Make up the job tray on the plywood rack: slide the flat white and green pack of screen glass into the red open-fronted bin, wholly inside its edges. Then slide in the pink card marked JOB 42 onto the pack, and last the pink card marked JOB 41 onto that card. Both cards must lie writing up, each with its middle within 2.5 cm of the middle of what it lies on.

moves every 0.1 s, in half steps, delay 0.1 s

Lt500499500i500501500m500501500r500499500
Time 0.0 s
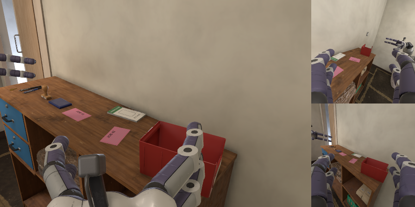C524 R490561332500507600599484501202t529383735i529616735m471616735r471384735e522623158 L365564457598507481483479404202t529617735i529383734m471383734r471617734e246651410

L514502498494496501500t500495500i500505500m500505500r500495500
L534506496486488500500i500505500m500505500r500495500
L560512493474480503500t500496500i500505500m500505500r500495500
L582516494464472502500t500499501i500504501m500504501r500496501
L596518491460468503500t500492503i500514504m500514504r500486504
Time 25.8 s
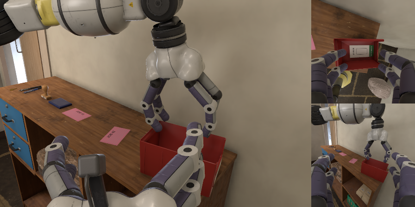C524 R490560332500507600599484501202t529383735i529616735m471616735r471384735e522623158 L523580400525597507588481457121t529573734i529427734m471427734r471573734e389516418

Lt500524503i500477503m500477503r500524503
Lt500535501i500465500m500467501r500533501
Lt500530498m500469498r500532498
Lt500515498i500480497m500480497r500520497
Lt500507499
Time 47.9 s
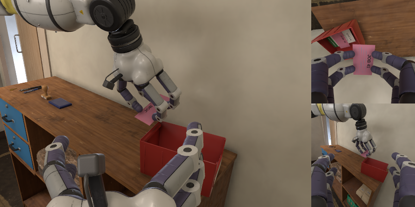C524 R490561332500507600599484501202t529383735i529616735m471616735r471384735e522624158 L504580419532590529428503570054t529540719i529460719m471459719r471541720e364504430

L576508436488472492500e574478426
L560508451491480494500e546428403
L539500469495488495500e519412401
L527494481497490492500e511428413
L518498489497492494500e508454440
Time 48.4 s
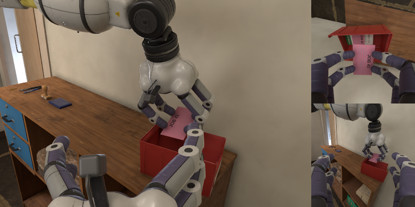C524 R490560332500507600599484501202t529383735i529616735m471616735r471384735e522623158 L522582404528592527414512550054t529540719i529460719m471459719r471541720e383494406

L513498494497496496500e502476467
Le498488486
hold
hold
hold
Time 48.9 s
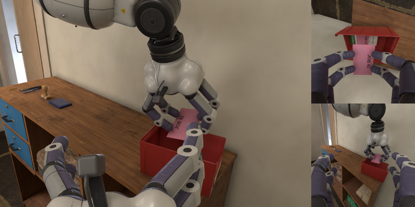C524 R490561332500507600599484501202t529383735i529616735m471616735r471384735e522624158 L525582402529592527412515545054t529540719i529460719m471459719r471541720e385488396

L500504500
L506528497498500502500
L511554494497498505500
L515570493495498507500
L513570494493498507500
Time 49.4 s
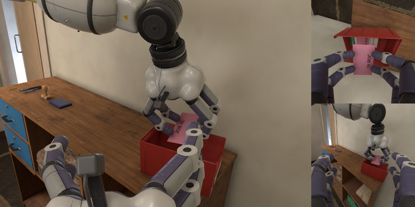C524 R490560332500507600599484501202t529383735i529616735m471616735r471384735e522623158 L526588401528593525412514545054t529540719i529460719m471459719r471541720e388491397

L509566496487500508500
L510564500479500508500
L511564504471500509500
L509562506469502510500
L505552505475502507500
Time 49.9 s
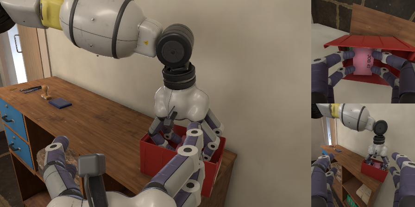C524 R490561332500507600599484501202t529383735i529616735m471616735r471384735e522623158 L529606400519598511410513542054t529540719i529460719m471459719r471541720e397507401

L505544503482500503500
L504536501488500500500
L502532502491500497500
L500518500
L498506500498500498500
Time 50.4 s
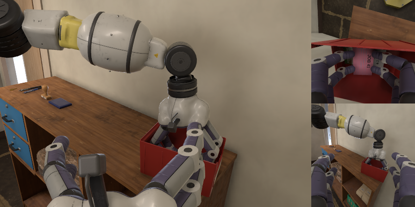C524 R490561332500507600599484501202t529383735i529616735m471616735r471384735e522623158 L530617400515599495410516541054t529540719i529460719m471459719r471541720e400521408

L500498500
hold
Li500502499m500503499
L500496500500500502500t500499502i500500503m500501503r500499502
L500492500t500503509i500495510m500496510r500502508
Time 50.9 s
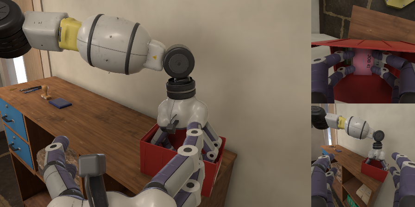C524 R490561332500507600599484501202t529383735i529616735m471616735r471384735e522624158 L530619400516598493410518540054t529540719i529460719m471459719r471541720e399521409

L500488500t500508513i500492513m500499510r500506512
L498488500t500506510i500493510m500494510r500503509
L498490500r500504506
L498494500
L498494500t500501500
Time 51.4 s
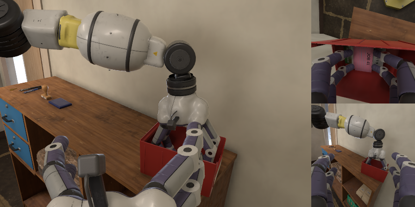C524 R490560332500507600599484501202t529383735i529616735m471616735r471384735e522623158 L530616400516599493410517540070t529547733i529451733m471453733r471546732e399520408

L498488500
L500466500503500504500
L502442500505502507500
L502424498511504504500
L497414496516502499500
